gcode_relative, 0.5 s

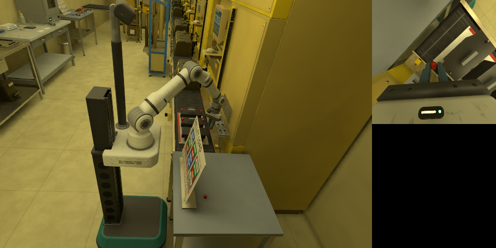R 530 311 144, -13 -18 -98, -79 61 -1, 17. Base. Camera 209 -997 1048, 9 82 -56, 99 -3 10

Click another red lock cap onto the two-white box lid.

G91 G1 X-10.2 Y73.5 Z-29.5 A0.3 B-0.1 C-0.8 S8.4
